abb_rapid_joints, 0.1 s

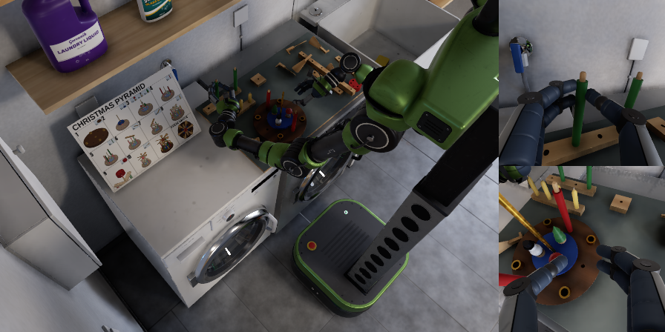R joints -11 -8 115 52 -83 59, 505 -20 973, 61 35 -71, 49 -87 0, 39, tips 0 -28 145, 12 27 147, -12 27 147. L joints 12 22 52 95 -74 -16, 753 184 981, 94 -35 0, -35 -94 0, 9, tips 0 12 145, 12 -14 147, -12 -14 146. Torso joints 699. Base. Camera -115 857 2198, 36 -36 -86, -69 -72 1
T_ROB_R: MoveAbsJ [-10.8,-7.5,115.1,52.2,-82.6,59.2], vmax, fine, tool0;
T_ROB_R: g_MoveTo 38.5;
T_ROB_R: Set_thumb [0.0,-28.2,145.5];
T_ROB_R: Set_index [11.5,27.5,146.9];
T_ROB_R: Set_middle [-11.5,27.3,146.8];
T_ROB_L: MoveAbsJ [12.5,22.4,52.4,94.6,-73.6,-16.2], vmax, fine, tool0;
T_ROB_L: g_MoveTo 9.1;
T_ROB_L: Set_thumb [0.0,12.1,144.8];
T_ROB_L: Set_index [11.5,-13.9,146.7];
T_ROB_L: Set_middle [-11.5,-14.1,146.4];
Set_torso [698.8];
Set_base [0.0,0.0,0.0];

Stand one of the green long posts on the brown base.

T_ROB_R: MoveAbsJ [-10.8,-7.5,115.2,52.2,-82.6,59.2], vmax, fine, tool0;
T_ROB_R: g_MoveTo 39.4;
T_ROB_R: Set_thumb [0.0,-28.3,145.4];
T_ROB_R: Set_index [11.5,27.8,147.0];
T_ROB_R: Set_middle [-11.5,27.6,146.8];
T_ROB_L: MoveAbsJ [12.5,19.6,61.1,92.8,-73.3,-10.1], vmax, fine, tool0;
T_ROB_L: g_MoveTo 0.0;
T_ROB_L: Set_thumb [0.0,-1.8,138.4];
T_ROB_L: Set_index [11.5,-1.1,142.0];
T_ROB_L: Set_middle [-11.5,-2.5,141.7];
Set_base [-0.1,0.2,0.0];
